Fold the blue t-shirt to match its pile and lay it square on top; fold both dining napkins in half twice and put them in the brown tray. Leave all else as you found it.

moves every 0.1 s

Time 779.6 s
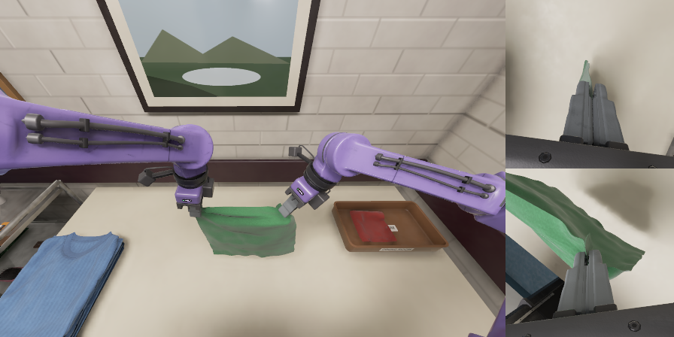C544 R520605321458591500569532565002e616563281 L462605320486599500499500600005e436507256 E500543

hold
hold
hold
hold
hold
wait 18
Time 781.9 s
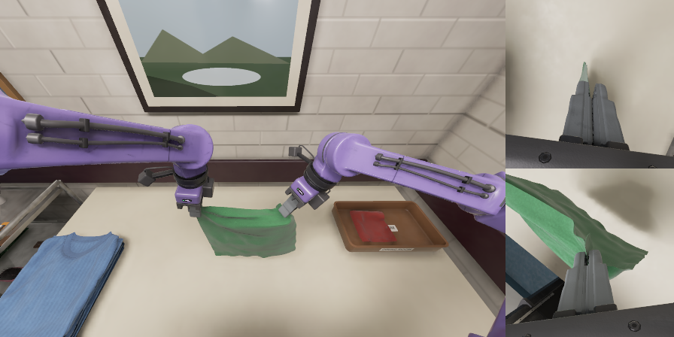C544 R520605321458591500569532565002e616563281 L462605320486599500499500600005e436507256 E500543

hold
hold
hold
hold
hold
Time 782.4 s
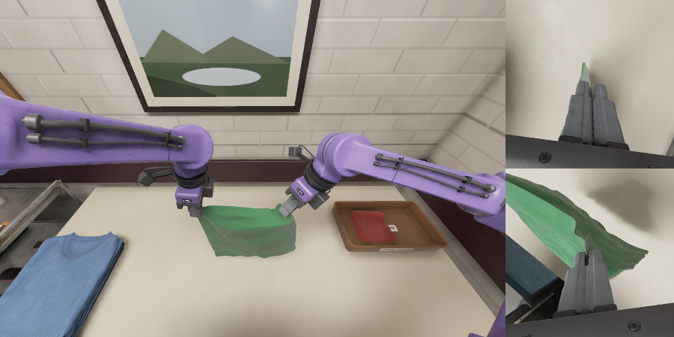C544 R520605321458591500569532565002e616562281 L462605320486599500499500600005e436507256 E500543

hold
hold
hold
hold
hold
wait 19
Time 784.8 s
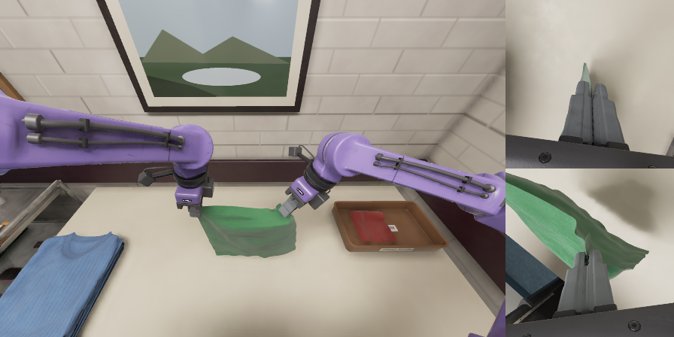C544 R520605321458591500569532565002e616562281 L462605320486599500499500600005e436507256 E500543

hold
hold
hold
hold
hold
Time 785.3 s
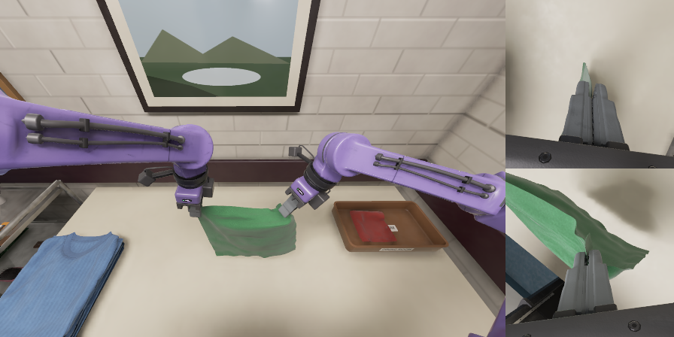C544 R520605321458591500569532565002e616562281 L462605320486599500499500600005e436507256 E500543

hold
hold
hold
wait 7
R498513498 L496509497
R497527496 L492519496500500499500
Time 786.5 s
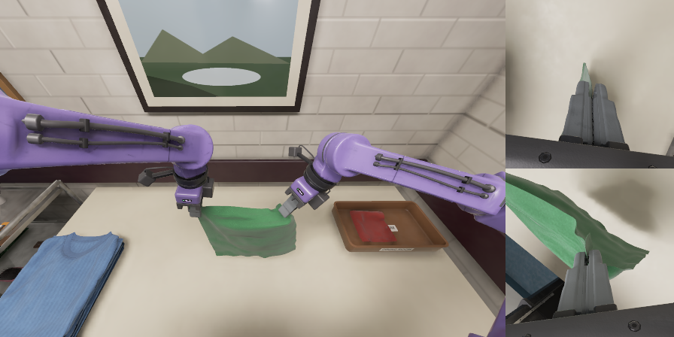C544 R520606321458591500569532565002e616563281 L461605320486599500499500600005e436507257 E500543

R495537495 L489526495500500498500
R495538497 L489528497
R496538499 L491530499501500498500
R497537503501500500500e499519505 L493531503
R498532512502500500500e495517508 L496529512502500499500
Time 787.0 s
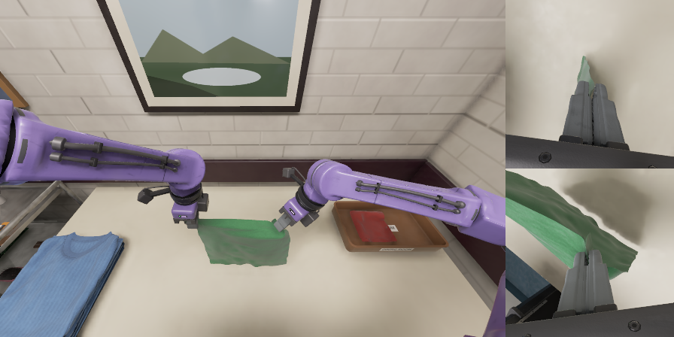C544 R518623320458591499569532565002e616569283 L457619319489599500499500600005e435509262 E500543

R499526523503500500500 L497526523503500500500
R500521531503500500500 L498523531504500500500
R499517534503500500500 L498520535
R499515535503500500500 L499518535503500500500
R499515535503500500500 L499517535504500500500
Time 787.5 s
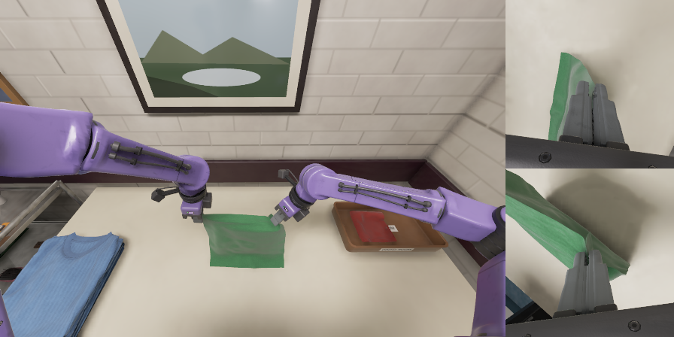C544 R517634332458591503569530566002e612574288 L456630332489599504499496600005e438516276 E500543

R500518534504500500500 L499519533504500500500
R501520533504500500500 L499521532504500500500
R501522531504500500500e488514509 L499524531504500500500
R501523530504500500500 L500525530504500500500
R501524530504500500500 L500526529504500500500
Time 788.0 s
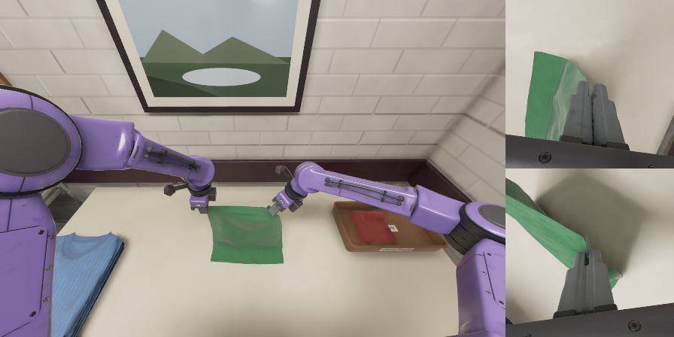C544 R517643347458590507568526568002e606579293 L456640347489599509499491600005e441525287 E500543

R500524529504500500500 L500526529504500500500
R500526528504500500500 L499527528505500500500
R500527527504501500500 L499528528505500500500
R501527527504501500500 L499528527504500500500
R501526525504500500500 L500527524504500500500
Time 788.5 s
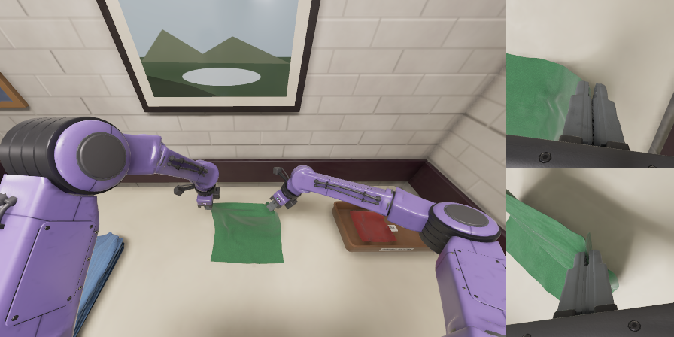C544 R517655359458590512569523569002e600585297 L456653359489598515499485599005e444537297 E500543

R501517517503500500500e490513504 L500518516
R501508508 L500508508
hold
hold
R500499500
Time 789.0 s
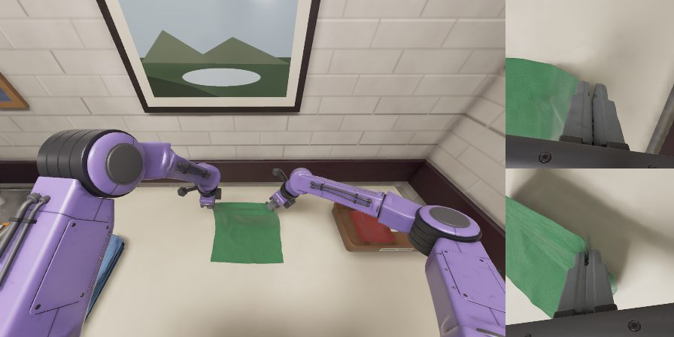C544 R517660364458589515568521570002e597589298 L456658364489598517499482598005e445542300 E500543

hold
hold
R500500501 L499500500
hold
hold
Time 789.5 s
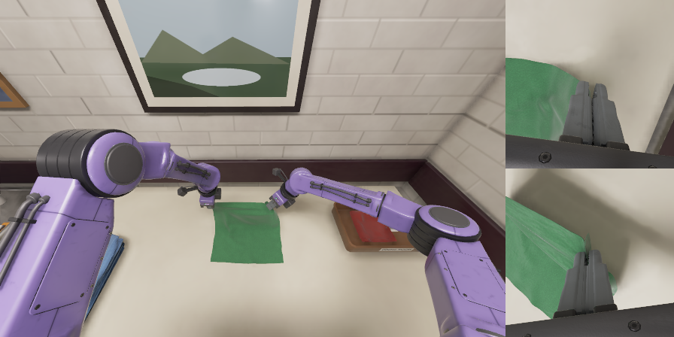C544 R517660364458589515569521570002e597589298 L456658364489598517499483598005e445542300 E500543

hold
hold
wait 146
Le496501501
Le486503502
Le475505504
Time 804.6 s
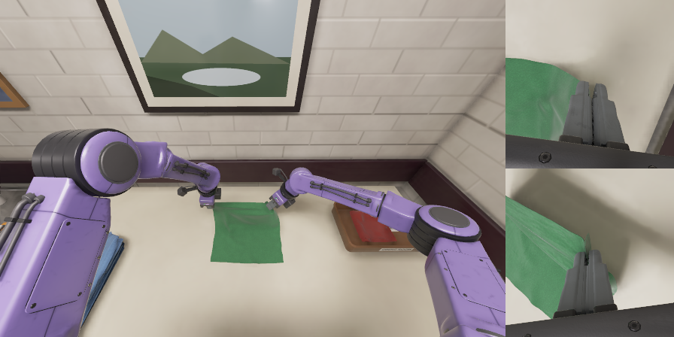C544 R517660364458589515569521570002e597589298 L455658364489598517499483598005e443542300 E500543

Le469508505
Le466510505
Le465513504
L500500500e465516504
R502501495502501502500 L501502496504500500500e475508500
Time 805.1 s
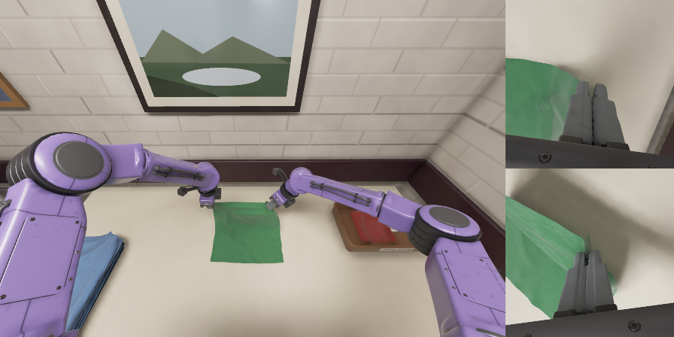C544 R517660364458589515569521570002e597589298 L456658364489598517498482598005e428547302 E500543

R503503487505503506500 L503504489510500500500e497491495
R505507478509504509500 L506507480515500501500e523476491
R506508474511503511500 L507507476517500501500
R506510474512502510500 L505510476517500501500e558477489
R504512476512501508500 L502514477515500501500e547489493
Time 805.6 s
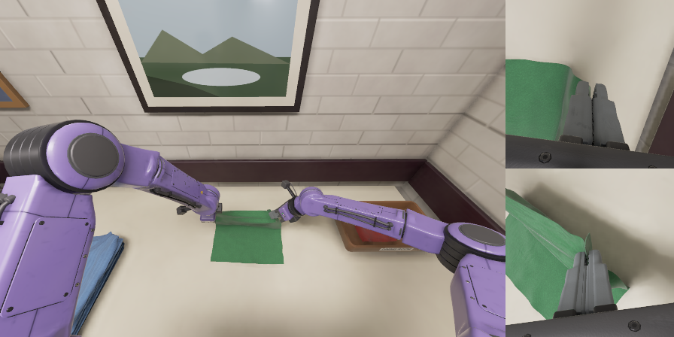C544 R519663356448581528569520569002e608592290 L457661356488592538499462592005e439539299 E500543

R502515478512501507500 L501518478513500500500e519504501
R501516480512500506500 L501519480513500500500e492515509
R501517480512500506500 L502518481514500499500e481521513
R501516480512500506500 L503518481515500499500
R502517479512500505500 L504517479515500499500
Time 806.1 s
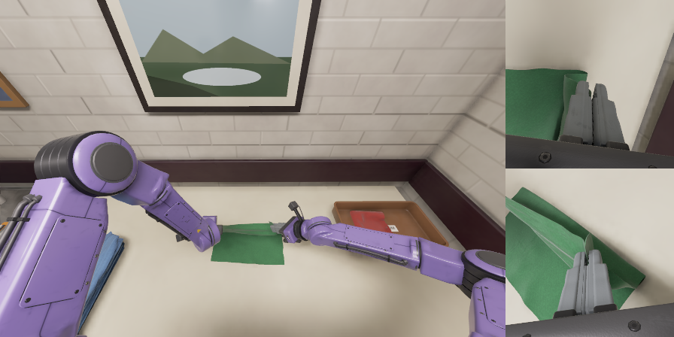C544 R520670346441568543568514572002e616599278 L458669346488582557499443582005e440545302 E500543

R502516479512500504500 L504517478514500500500
R501515478513499502500 L503515478513500500500
R501514478513500501500e504535459 L502515477512500500500
R499513478513500501500e499540452 L501515477512500500500
R500513479513500500500e494543444 L501514477511500500500
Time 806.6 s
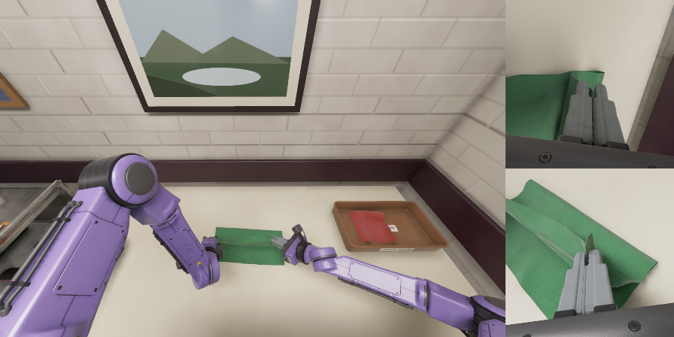C544 R520677336438556555567502574002e618613262 L459677336489568572499427569005e441559307 E500543

R501513479512500500500e487543439 L501513478511500500500
R503514479512500500500e482540435 L501512477511500500500
R503514481512501500500e480532440 L501512478510500501500
R503510487e485519460 L501508485507500501500
hold
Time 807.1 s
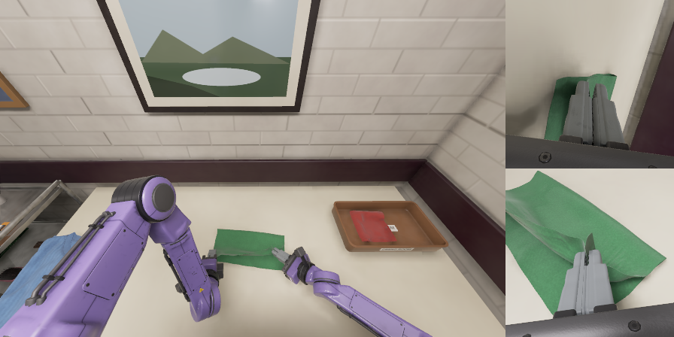C544 R521682327438545564567488573002e611629237 L460682326488556582499417556005e445575309 E500543

hold
hold
R500500500500500500500
hold
hold
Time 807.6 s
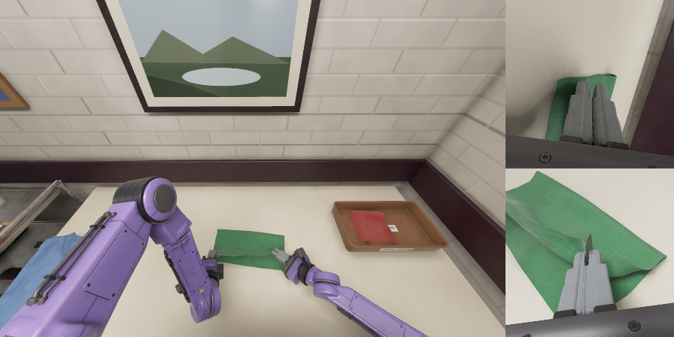C544 R521683327438545564567488573002e611630236 L460682326488555582500417556005e445576309 E500543

hold
hold
hold
hold
hold
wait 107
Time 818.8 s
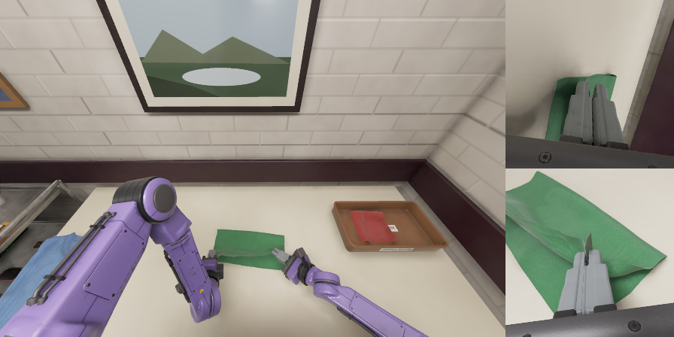C544 R521683327438545564567488573002e611630235 L460682326488556582500417556005e445576309 E500543

R499500493500499501500
R499500486500498501500
R499500481500498501500
R498500481500498501500
R498500487
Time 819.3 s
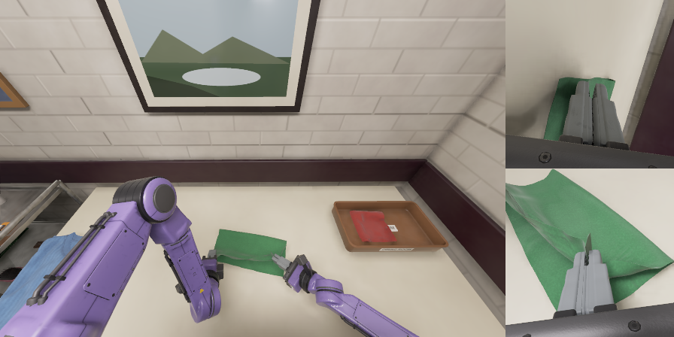C544 R520683320436544563566489575002e612628232 L460682326488555582500417556005e445576309 E500543

R499500494
hold
hold
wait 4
R500500499
hold
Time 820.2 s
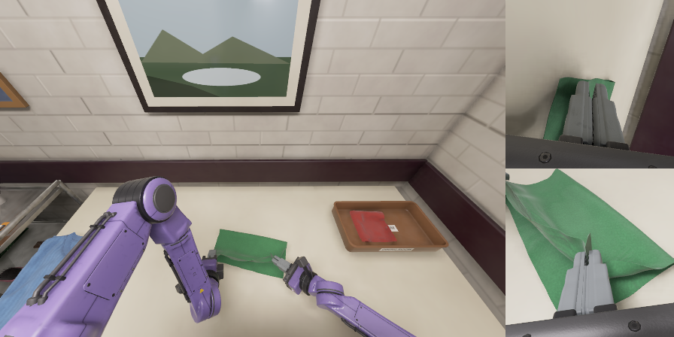C544 R520683319435544562565490575002e612628231 L460682326488556582500417556005e445576309 E500543

hold
hold
hold
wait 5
R501498493495500503522
R502496486491499505500
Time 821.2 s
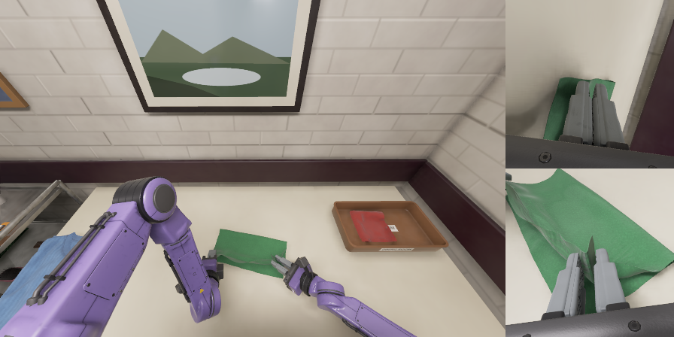C544 R520682318435545561566493575025e613628231 L460682326488556582500417556005e445576309 E500543

R504493483488500506500
R505491484488501505500
R507488487488502503500
R509487489487503502500
R510487491487503502500
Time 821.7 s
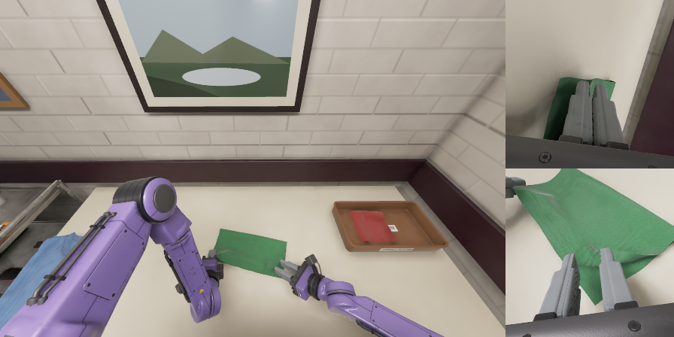C544 R524677311433552553567512573024e620619233 L460682326488555582499417556005e445576309 E500543

R511487493487503503500e517473514
R511486496489502503500e518469519
R511487497490502502500e516469519
R508491498493501501500e510479512
Re504490505
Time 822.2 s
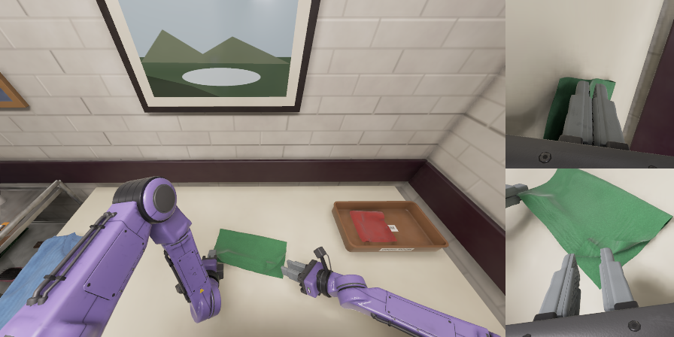C544 R528672309433557547569526568024e627606239 L460682326488556582500417556005e445576309 E500543

hold
hold
hold
L500500500500500499520
hold
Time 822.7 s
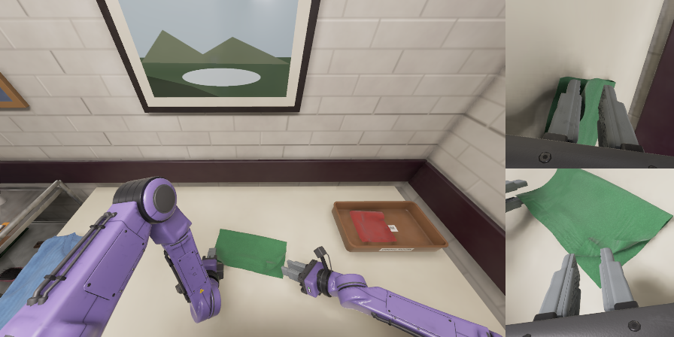C544 R528672309433558547569526568024e627606239 L460683326488556582499417556025e445576309 E500543

L499500499500500500500
hold
hold
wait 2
Le489504501
Le481507501
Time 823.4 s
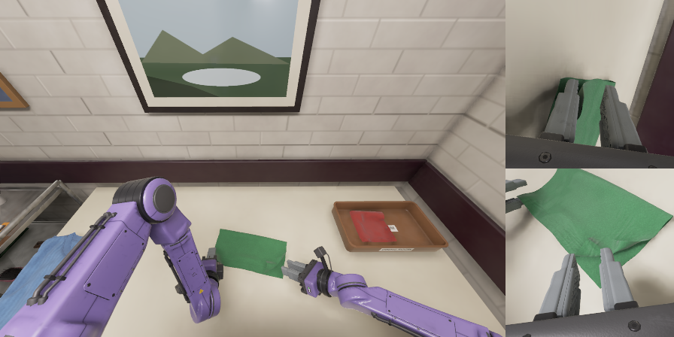C544 R528672310433557547569526568024e627606239 L460683326488556582499417556025e444576309 E500543

L500500500e475509501
R501497500496503501500 L500498498e478505501
R505494500491508503500 L499495494e486503500
R508491500487511505500 L499493490
R509489500486513506500e505486501 L499492488499500500500
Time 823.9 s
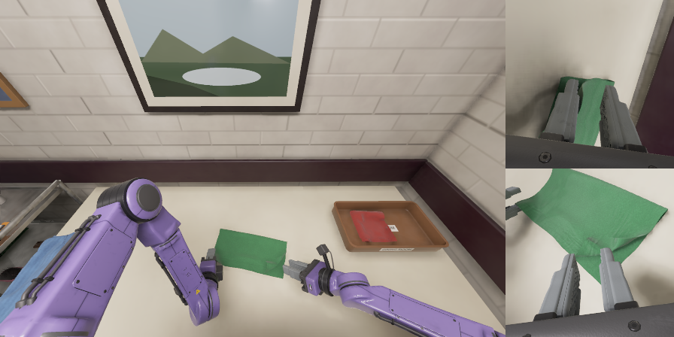C544 R529671309434559547572532561024e628604239 L460681324488556582499417556025e436578309 E500543

R509488502487514506500e506484503 L498491488498500500500
R509488503487515506500e505484504 L498490488497500500500
R509489504488515506500e505485503 L498490490496500500500
R509488505488515507500e505484503 L499490491496500500500
R510489505488515507500e504485503 L499491494495501500500
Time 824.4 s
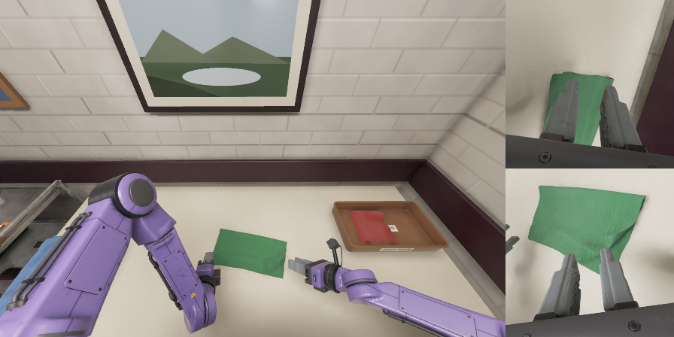C544 R533665311439563548579550535024e631597240 L459677319488559580499420560025e434574309 E500543

R510490506488515507500e504486502 L500491497493502499500
R509491506489516506500e503488503 L501491500490503499500
R509491507490516506500e502489503 L502490502488503499500
R508491506490517506500e502489504 L503491503487504500500
R509492507490516507500 L504490505488504500500
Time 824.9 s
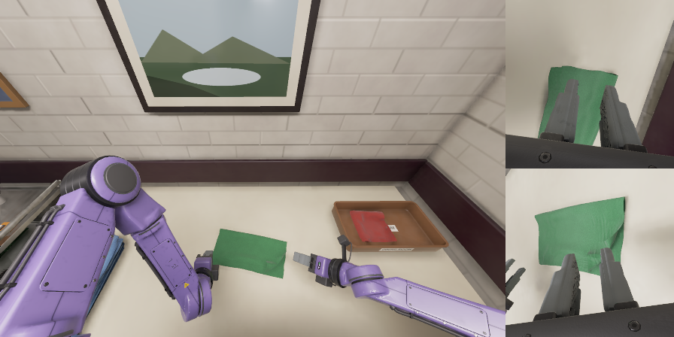C544 R538661314445566552578563502024e632591242 L459672318492571570501430572025e431561307 E500543

R509492508490517507500 L505491505488504499500e485472490
R509493508490516507500 L505491506487504499500e483475489
R508493508490516506500 L506493506487504499500e486477489
R507493508490516506500e500494505 L506493507487504499500
R507494508490517506500 L506496506487504499500
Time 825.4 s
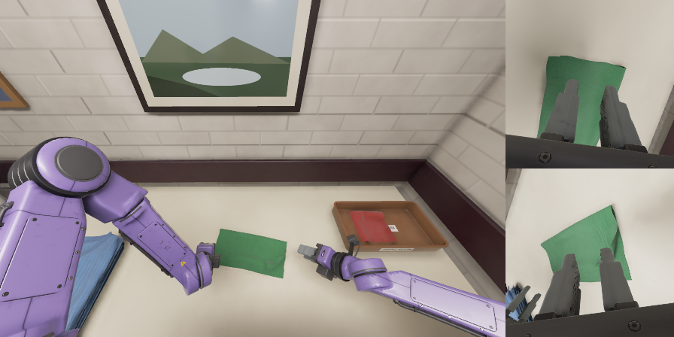C544 R542657317452569554567569472024e633588243 L462669321497584554506446584025e426548302 E500543

R508494509490517507500 L506497506487504500500
R508495509491517508500 L506499506487504500500
R508495509492517508500 L506499506487503500500
R508495509493517508500 L506500507486503500500
R508495509493517509500 L507500507486504501500
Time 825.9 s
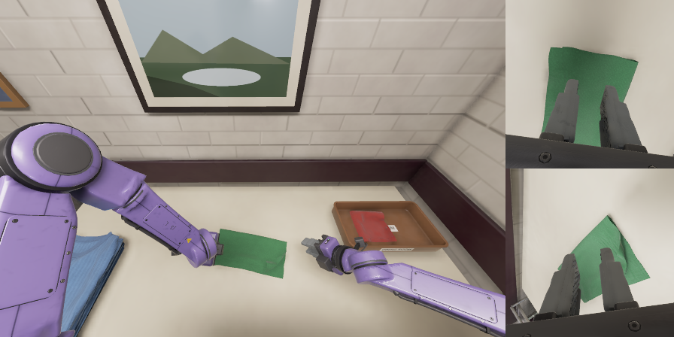C544 R546655321459571556547570446024e632587244 L465668324500593536511465593025e430540299 E500543

R508495510494517509500 L507500506486504501500
R508496510494517509500 L508500508486504501500e530492495
R508496510494517508500 L509501510487504500500
R507497511493517508500 L510502509487504500500
R505497512493517508500 L508503507486504500500
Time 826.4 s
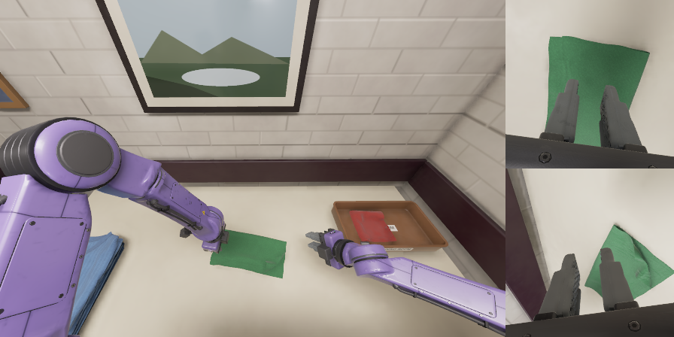C544 R549653326465572560520568430024e632588245 L468668328500599515517485597025e436539299 E500543

R505497512493517509500e499502506 L506503507485504500500
R505498509495513507500e500499505 L505503506488503500500
hold
R502500500499502501500 L502500500498501500500
hold
